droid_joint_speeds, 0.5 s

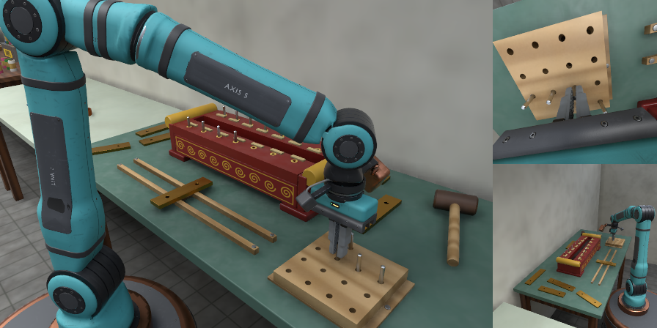R joints 53 1 114 0 65 -57, 406 -463 815, 0 0 -100, -6 100 0, 7. Camera -94 -809 1280, 57 70 -43, 76 -65 -3

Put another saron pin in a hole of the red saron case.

[-0.06, -0.12, -0.19, 0.00, 0.31, 0.06, 1.00]
